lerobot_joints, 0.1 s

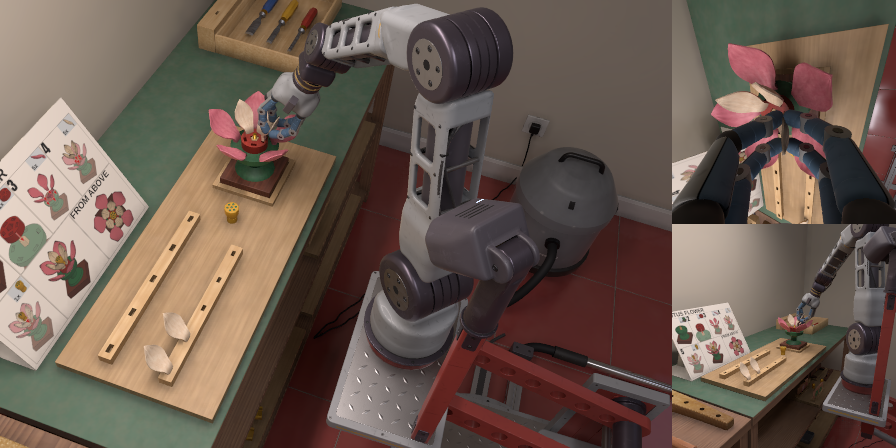R joints 45 5 125 29 35 115, 683 -282 196, 42 -2 -91, -91 4 -42, 0, tips 18 -7 146, 18 7 146, -18 7 146, -18 -7 147. Torso joints 352. Base. Camera 357 687 1147, 11 -62 -78, -96 -28 9
{"j1.pos": 45.0, "j2.pos": 4.6, "j3.pos": 124.8, "j4.pos": 29.4, "j5.pos": 35.0, "j6.pos": 115.3, "grip.pos": 0, "thumb_x.pos": 18.1, "thumb_y.pos": -6.8, "thumb_z.pos": 146.2, "index_x.pos": 18.4, "index_y.pos": 7.1, "index_z.pos": 145.8, "middle_x.pos": -18.4, "middle_y.pos": 7.3, "middle_z.pos": 146.4, "ring_x.pos": -18.4, "ring_y.pos": -6.8, "ring_z.pos": 146.8, "t1.pos": 352.3, "forward.pos": 0.0, "left.pos": 0.0, "turn_left.pos": 0.0}

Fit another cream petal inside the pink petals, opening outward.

{"j1.pos": 45.2, "j2.pos": 5.2, "j3.pos": 125.2, "j4.pos": 31.0, "j5.pos": 34.5, "j6.pos": 113.7, "grip.pos": 0, "thumb_x.pos": 18.2, "thumb_y.pos": 6.0, "thumb_z.pos": 140.2, "index_x.pos": 18.4, "index_y.pos": -10.8, "index_z.pos": 135.9, "middle_x.pos": -18.4, "middle_y.pos": -13.3, "middle_z.pos": 135.5, "ring_x.pos": -18.4, "ring_y.pos": 14.0, "ring_z.pos": 135.8, "t1.pos": 352.3, "forward.pos": 0.0, "left.pos": 0.1, "turn_left.pos": 0.0}
